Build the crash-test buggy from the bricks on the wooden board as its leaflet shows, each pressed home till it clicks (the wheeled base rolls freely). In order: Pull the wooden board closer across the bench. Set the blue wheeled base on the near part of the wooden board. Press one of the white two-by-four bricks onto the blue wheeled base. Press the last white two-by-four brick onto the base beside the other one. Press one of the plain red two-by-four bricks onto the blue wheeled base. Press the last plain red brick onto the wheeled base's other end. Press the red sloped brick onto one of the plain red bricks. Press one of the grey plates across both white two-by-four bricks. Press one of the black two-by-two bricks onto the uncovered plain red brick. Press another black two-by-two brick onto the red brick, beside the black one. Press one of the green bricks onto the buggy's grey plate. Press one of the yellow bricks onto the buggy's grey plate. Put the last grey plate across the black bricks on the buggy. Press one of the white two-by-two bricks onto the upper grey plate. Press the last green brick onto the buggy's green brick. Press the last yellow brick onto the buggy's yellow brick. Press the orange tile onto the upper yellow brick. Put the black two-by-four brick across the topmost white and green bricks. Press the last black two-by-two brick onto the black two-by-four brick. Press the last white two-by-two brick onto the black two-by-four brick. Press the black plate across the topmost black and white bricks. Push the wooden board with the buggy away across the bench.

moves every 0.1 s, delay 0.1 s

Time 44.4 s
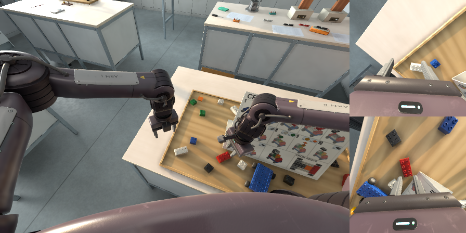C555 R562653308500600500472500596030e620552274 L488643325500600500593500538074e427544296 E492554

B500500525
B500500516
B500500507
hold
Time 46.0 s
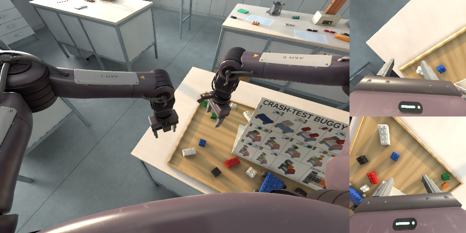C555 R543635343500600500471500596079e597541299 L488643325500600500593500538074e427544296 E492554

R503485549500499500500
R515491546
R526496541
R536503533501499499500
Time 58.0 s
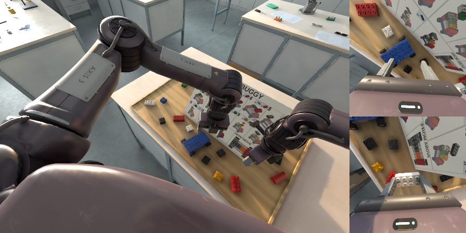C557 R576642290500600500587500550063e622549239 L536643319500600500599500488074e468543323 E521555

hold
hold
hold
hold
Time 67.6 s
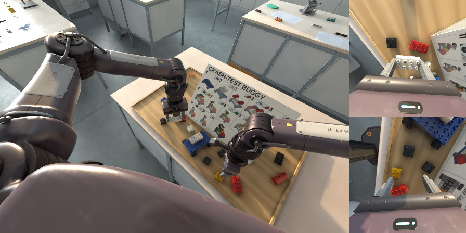C557 R554655285500600501536499593080e611550258 L501651343500600501597500524062e435552325 E521555

R523503469499485500500 L534495463499491500500
R519503473499487500500 L534495464499491500500
R515503479500489500500e513504475 L533495464500491500500
R511501486500492500500e510506480 L531495466500491499500e532497499
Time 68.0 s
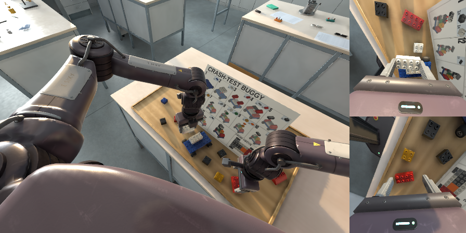C557 R563657273500600500515500599080e619549246 L516650328499600500593501537062e446554326 E521555

R507500490500495499500e506506486 L527496470500492500500e532491498
R502500495 L521501476500493500500
L515507482500494500500
L508508491500496499500
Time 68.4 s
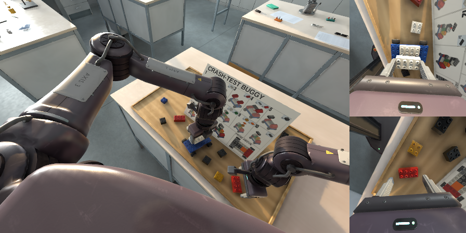C557 R566657270500600500508500600080e622550239 L527649316499600500588500548062e459552326 E521555

L502508497500497499500
R499499499 L499505498
hold
L499499499
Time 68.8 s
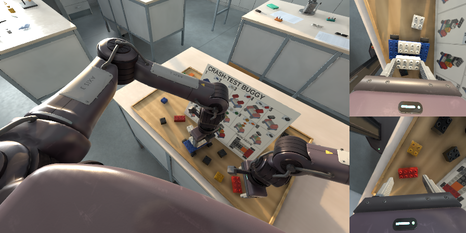C557 R566656270500600500509500600080e622550239 L529652314500600500586500551062e462555325 E521555

hold
hold
hold
R498500500 L497500501
R497500501 L497500501
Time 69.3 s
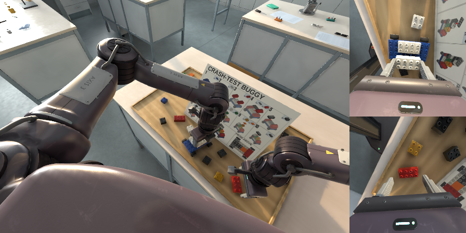C557 R566656270500600500509500600080e622550239 L529652314500600500586500551062e462555325 E521555

hold
L498499500
hold
hold
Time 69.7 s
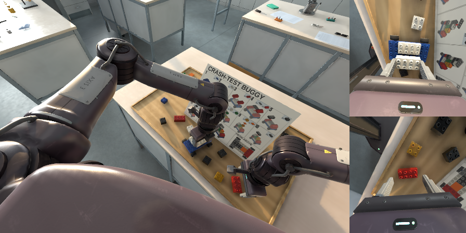C557 R566657270500600500509500600080e622550240 L529652314500600500586500551062e462555325 E521555

R498507499500499500500
R498515499
R499518499
R499517499
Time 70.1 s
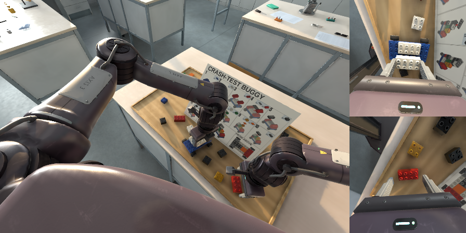C557 R566660270500600500508500600080e622552241 L529652315500600500586500551062e462555325 E521555

R498515499
R499511499500500500471
R499506499e500507499
R499502499
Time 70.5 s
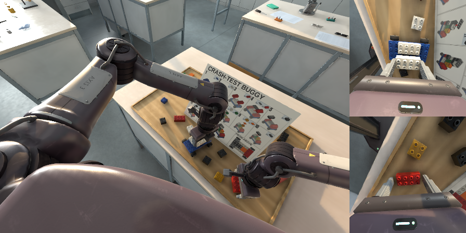C557 R566667270500600500508500600080e621556242 L529652315500600500586500551062e461555325 E521555

hold
hold
hold
hold
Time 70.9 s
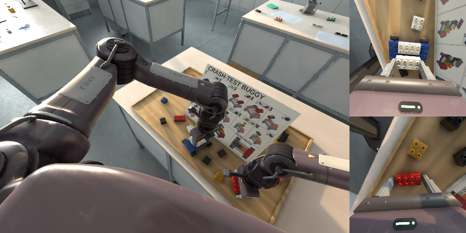C557 R566667270500600500508500600080e621557241 L529652315500600500586500551062e461555325 E521555

hold
hold
hold
L500506499
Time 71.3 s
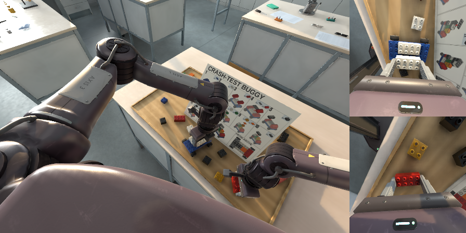C557 R566667270500600500508500600063e621557241 L529652315500600500586500551062e461555325 E521555

L500512498
L500512498
L499509499
L499504499
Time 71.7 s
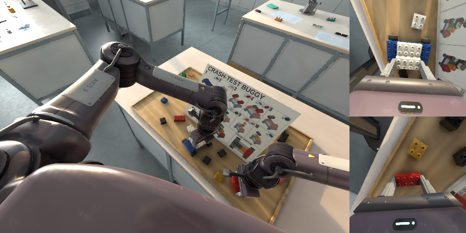C557 R566667270500600500508500600063e621557241 L529656314500600500586500551062e463557325 E521555

L499501499
hold
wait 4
L498500499
L497501500500501500500
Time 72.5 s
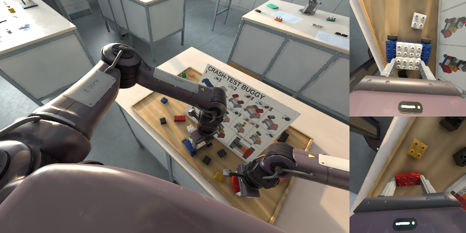C557 R566667270500600500508500600063e621557241 L529657314500600500586500551062e463558324 E521555

hold
L498501500
L499501500
L499502500
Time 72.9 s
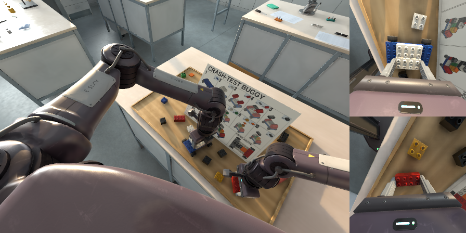C557 R566667270500600500508500600063e621557241 L529658315500600500587500550062e463558325 E521555

L499504499
L498507499
L498512499
L498517499
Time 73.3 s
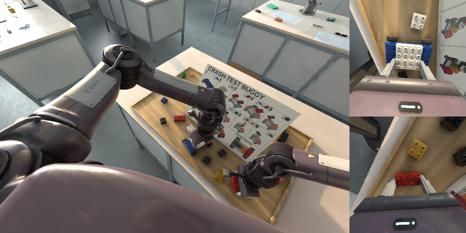C557 R566667270500600500508500600063e621557242 L529659315500600501587500550062e463559325 E521555

L498515499
hold
hold
hold
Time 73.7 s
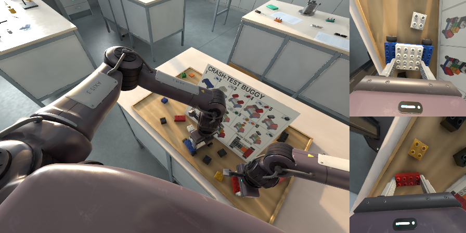C557 R566668271500600500508500600063e621557243 L530660316500600501587500550063e464560325 E521555

hold
hold
L497507498
L498502499500500500511
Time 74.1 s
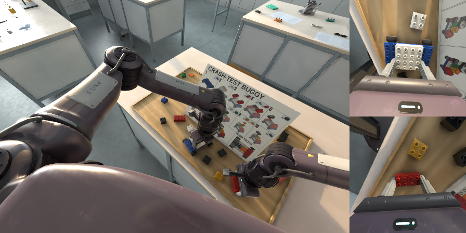C557 R566668271500600500508500600063e621557243 L530660316500600501587500550063e464560325 E521555

L499501499
L498500499
hold
L499499499
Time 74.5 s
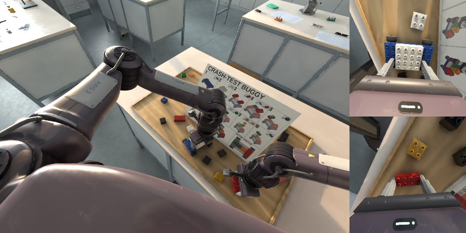C557 R566667270500600500508500600063e621557241 L529660315500600500587500550074e463560324 E521555

hold
hold
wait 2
R499490499 L498489500
R498480501 L497478502500500500506e498486502
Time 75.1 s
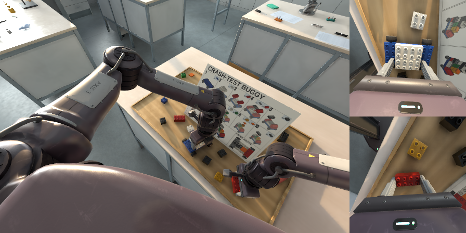C557 R566667270500600500508500600063e621557241 L529660315500600500587500550074e463560324 E521555

R494474508500497500500 L492477510500504500500
R489473516500495500500 L487482520500508500500
R483480529500492500500 L480492532499511500500
R479489540500489499500 L475502539499514500500
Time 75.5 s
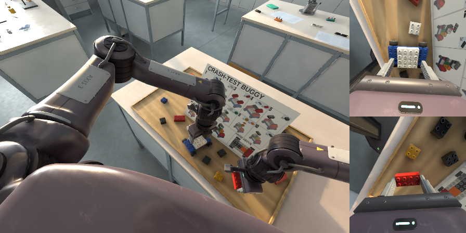C557 R564657274500600500504500600063e620552243 L526651320500600501589500545076e459553326 E521555

R477492545500487499500e475495540 L474507543500516500500
R476492544500487500500e473493537 L475506543501516500500
R477492542500487500500 L475505540500515500500
R477492541501487500500 L476505537500514500500
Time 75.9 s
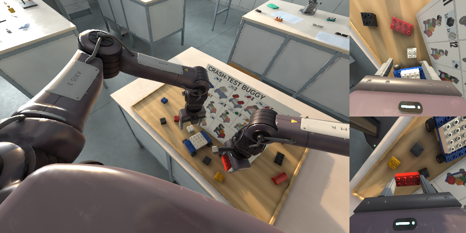C557 R555653292500600500486500599063e611550258 L517653338499600500597501523080e452551326 E521555

R477492542501488500500 L480504533501513499500
R478492542501488500500 L484503527501511499500
R480493539501488500500 L488503519500507500500
R482495534500490500500 L492502511500504500500
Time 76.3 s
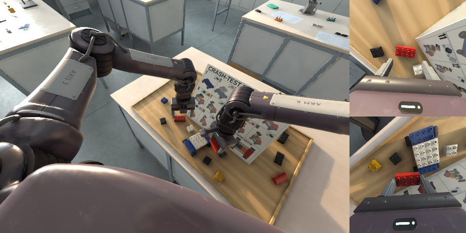C557 R545650311500600500467500594063e598548271 L508656353500600500600500504080e448550326 E521555

R486499527500491500500 L496500504
R490504519501492500500
R495508509501494501500
R499508502501496500500
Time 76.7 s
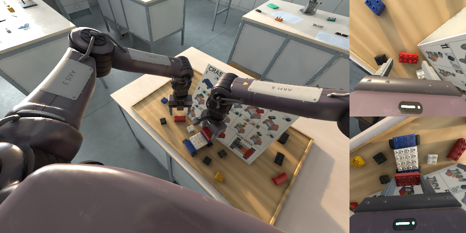C557 R538650324501600500453501589063e587548277 L506656356500600500600500500080e448550326 E521555

R501505499
Re498499502
hold
hold
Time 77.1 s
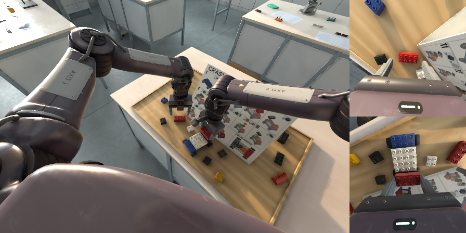C557 R538652325500600500450500587063e585549278 L505656356500600500600500500080e447550326 E521555

hold
hold
R501499498 L501499498
R502499498 L502499497
R502499498
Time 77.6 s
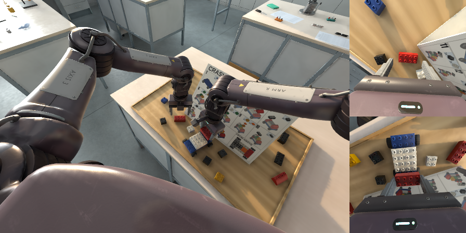C557 R538652325501600500450500587063e585549278 L506656356500600500600500500080e448550326 E521555

hold
L500500498
hold
L500502498
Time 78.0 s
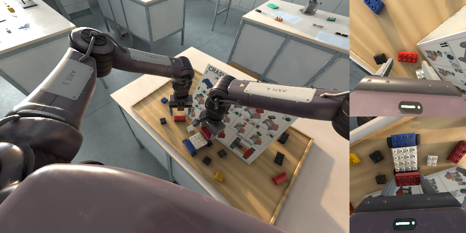C557 R538652325501600500450500587063e586549278 L506656356500600500600500500080e448550326 E521555

L500509497
L500516496e509508500
L500519497
L501517498
